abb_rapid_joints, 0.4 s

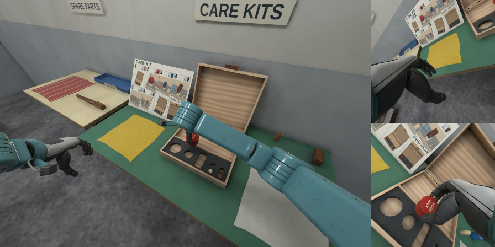R joints 65 6 -62 91 16 -108 79, 550 -33 904, 0 0 -100, 92 -39 0, 48, tips 16 14 124, 24 78 126, 6 76 125. L joints 76 92 -78 137 52 -58 57, 409 350 934, 0 0 -100, -100 0 0, 61, tips 15 -9 124, 24 -85 125, 6 -85 125. Torso joints 275. Base. Head 0 43. Camera 164 0 1336, 74 0 -68, 0 -100 0
T_ROB_R: MoveAbsJ [65.3,6.4,-62.2,91.4,15.6,-107.9,79.4], vmax, fine, tool0;
T_ROB_R: g_MoveTo 48.3;
T_ROB_R: Set_thumb [15.7,13.7,124.5];
T_ROB_R: Set_index [24.3,77.7,125.5];
T_ROB_R: Set_middle [6.3,76.4,125.4];
T_ROB_L: MoveAbsJ [75.6,92.0,-78.0,137.4,51.7,-58.4,57.0], vmax, fine, tool0;
T_ROB_L: g_MoveTo 61.3;
T_ROB_L: Set_thumb [15.3,-8.8,124.4];
T_ROB_L: Set_index [23.8,-84.9,125.3];
T_ROB_L: Set_middle [6.2,-85.3,125.3];
Set_torso [275.3];
Set_base [0.0,0.0,0.0];
Set_head [-0.1,42.6];

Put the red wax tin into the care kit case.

T_ROB_R: MoveAbsJ [71.3,-6.9,-70.1,72.6,18.3,-105.7,91.2], vmax, fine, tool0;
T_ROB_R: g_MoveTo 33.5;
T_ROB_R: Set_thumb [17.8,38.7,119.5];
T_ROB_R: Set_index [22.7,64.2,123.5];
T_ROB_R: Set_middle [6.1,64.4,122.4];
T_ROB_L: MoveAbsJ [75.7,92.1,-78.0,137.4,51.8,-58.3,56.9], vmax, fine, tool0;
T_ROB_L: g_MoveTo 61.7;
T_ROB_L: Set_thumb [15.4,-8.5,124.4];
T_ROB_L: Set_index [23.7,-85.1,125.3];
T_ROB_L: Set_middle [7.0,-85.6,125.3];
Set_head [-0.2,42.6];
